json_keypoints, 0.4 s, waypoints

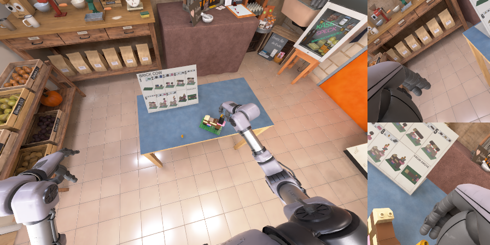R 508 -418 167, 8 2 -100, 99 -6 8, 18, tips 14 30 123, 22 61 125, 5 65 125, -12 42 57, -28 40 52. L 471 365 308, 0 0 -100, -100 0 0, 96, tips 15 12 123, 26 -105 124, 5 -106 125, -16 -106 122, -40 -102 103. Base. Head -23 62. Camera 219 -25 842, 43 -18 -88, -39 -92 0
{"right": {"points": [498.7, -420.2, 286.8, 489.3, -417.0, 165.7, 526.8, -419.4, 168.6], "thumb": [13.9, 30.1, 123.3], "index": [21.7, 61.0, 125.4], "middle": [5.0, 64.6, 124.5], "ring": [-11.7, 42.4, 56.6], "little": [-27.7, 40.1, 51.8]}, "left": {"points": [470.6, 364.5, 427.7, 412.6, 364.5, 307.7, 528.6, 364.5, 307.7], "thumb": [15.0, 12.0, 123.1], "index": [25.9, -105.4, 124.4], "middle": [5.0, -106.2, 125.3], "ring": [-16.1, -106.3, 121.7], "little": [-39.7, -102.0, 103.2]}, "base": [0.0, 0.0, 0.000], "head": [-0.399, 1.083]}

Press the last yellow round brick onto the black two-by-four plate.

{"right": {"points": [502.7, -378.8, 286.2, 487.6, -376.6, 164.9, 534.3, -374.5, 168.1], "thumb": [14.9, 26.1, 124.3], "index": [22.7, 68.0, 125.4], "middle": [5.0, 67.2, 125.7], "ring": [-11.4, 40.2, 65.7], "little": [-27.5, 38.4, 58.9]}, "left": {"points": [470.6, 364.5, 427.5, 412.5, 364.5, 307.5, 528.5, 364.5, 307.5]}, "head": [-0.397, 1.083]}
